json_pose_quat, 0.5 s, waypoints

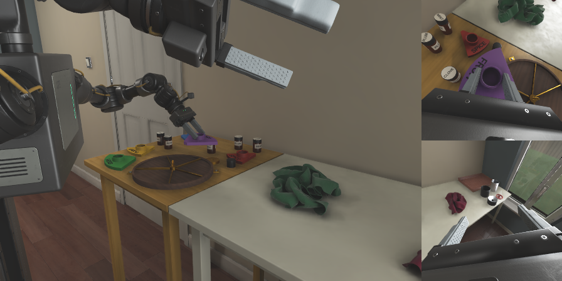R 431 -526 1238, 83 -41 -38, -23 -87 43, 110. L 534 342 931, 53 -49 -70, -68 -73 0, 47. Camera 280 -780 1237, 25 93 -28, 96 -27 -2
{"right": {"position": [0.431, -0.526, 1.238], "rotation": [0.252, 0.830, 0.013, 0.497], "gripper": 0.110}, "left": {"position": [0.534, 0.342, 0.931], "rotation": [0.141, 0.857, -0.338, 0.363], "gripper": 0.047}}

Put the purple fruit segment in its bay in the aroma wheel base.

{"right": {"position": [0.431, -0.527, 1.238], "rotation": [0.253, 0.830, 0.012, 0.497]}, "left": {"position": [0.500, 0.246, 0.915], "rotation": [0.240, 0.726, -0.565, 0.309], "gripper": 0.042}}
